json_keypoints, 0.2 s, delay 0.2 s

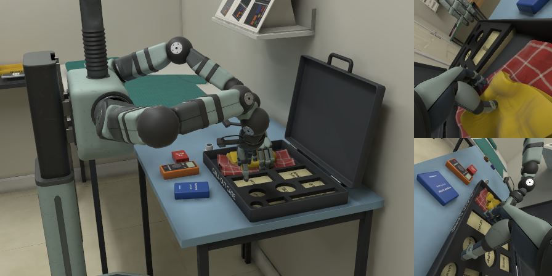R 387 -328 899, 0 1 -100, 24 97 0, 81, tips 12 -11 103, 17 87 105, 4 89 105, -10 90 102. L 508 -157 821, 3 -1 -100, -1 100 -1, 40, tips 13 -11 104, 17 -64 106, 3 -64 105, -11 -64 102. Base. Camera -71 -1476 1484, 28 89 -37, 95 -31 -2
{"right": {"points": [387.6, -328.6, 1019.2, 375.0, -376.7, 899.0, 399.1, -279.0, 899.4], "thumb": [12.5, -10.9, 103.0], "index": [17.5, 87.5, 104.8], "middle": [3.8, 89.4, 105.5], "ring": [-10.2, 90.2, 102.0]}, "left": {"points": [504.3, -155.8, 940.7, 508.1, -126.3, 820.6, 508.9, -186.8, 821.0], "thumb": [12.6, -11.1, 103.7], "index": [17.4, -64.2, 105.5], "middle": [3.5, -64.1, 105.2], "ring": [-10.7, -64.3, 101.9]}, "base": [0.0, 0.0, 0.000]}

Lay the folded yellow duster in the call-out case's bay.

{"right": {"points": [388.0, -328.9, 1018.8, 375.3, -377.0, 898.6, 399.4, -279.3, 899.1], "thumb": [12.4, -11.3, 103.1], "index": [17.6, 88.8, 103.9], "middle": [3.8, 89.3, 105.5], "ring": [-10.2, 90.2, 101.7]}, "left": {"points": [503.9, -159.4, 939.0, 507.3, -128.3, 818.9, 508.2, -191.8, 819.2], "thumb": [13.3, -8.6, 104.7], "index": [17.5, -64.3, 105.6], "middle": [3.5, -64.4, 105.8], "ring": [-10.7, -64.4, 101.9]}}
